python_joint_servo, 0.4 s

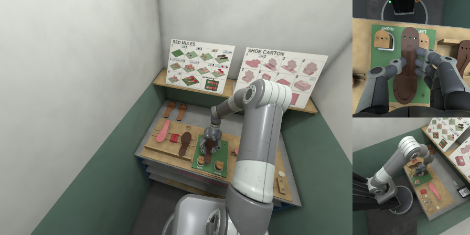R joints 11 49 15 100 -26 66 -94, 504 19 892, -40 6 -91, 13 99 1, 21, tips 0 -25 176, 30 20 178, 0 20 178, -30 22 178. Torso joints 841. Base. Camera 19 168 1710, 67 10 -73, 15 -99 0
arm.servo_j([0.194, 0.853, 0.253, 1.749, -0.459, 1.148, -1.635])
arm.gripper.move(0.021)
arm.move_thumb(0.000, -0.025, 0.176)
arm.move_index(0.030, 0.020, 0.178)
arm.move_middle(0.000, 0.020, 0.178)
arm.move_ring(-0.030, 0.022, 0.178)
torso.move(0.841)
base.move(0.000, 0.000, 0.000)

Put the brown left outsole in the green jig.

arm.servo_j([0.177, 0.857, 0.256, 1.742, -0.455, 1.148, -1.621])
arm.gripper.move(0.006)
arm.move_thumb(0.000, -0.007, 0.169)
arm.move_index(0.030, 0.011, 0.175)
arm.move_middle(0.000, 0.011, 0.175)
arm.move_ring(-0.030, 0.013, 0.175)
